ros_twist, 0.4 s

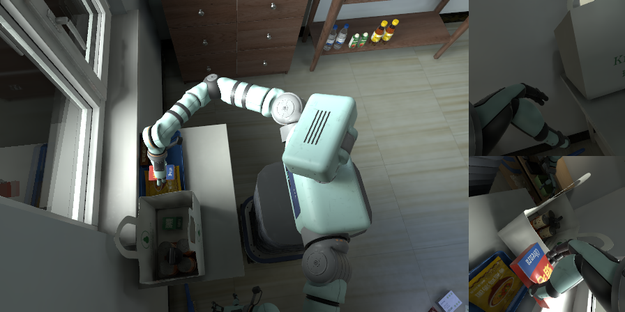R 537 -154 257, 23 -21 -95, 5 98 -20, 46, tips 13 7 105, 18 65 106, 3 66 105. L 356 318 67, 29 -41 -87, -95 -24 -21, 72, tips 13 3 105, 18 -82 106, 3 -81 105. Base. Camera 302 219 1277, -4 -37 -93, -99 12 0

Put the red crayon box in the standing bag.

right_twist: {linear: {x: 0.006, y: 0.222, z: 0.050}, angular: {x: -0.22, y: 0.15, z: -0.07}}
right_gripper: {position: 0.030}
right_thumb: {thumb_x: 0.000, thumb_y: 0.000, thumb_z: 0.000}
right_index: {index_x: 0.000, index_y: 0.000, index_z: 0.000}
right_middle: {middle_x: 0.000, middle_y: 0.000, middle_z: 0.000}
left_twist: {linear: {x: 0.000, y: 0.001, z: 0.000}, angular: {x: 0.00, y: 0.00, z: 0.00}}
left_gripper: {position: 0.072}
left_thumb: {thumb_x: 0.000, thumb_y: 0.000, thumb_z: 0.000}
left_index: {index_x: 0.000, index_y: 0.000, index_z: 0.000}
left_middle: {middle_x: 0.000, middle_y: 0.000, middle_z: 0.000}
cmd_vel: {linear: {x: 0.000, y: 0.000}, angular: {z: 0.000}}
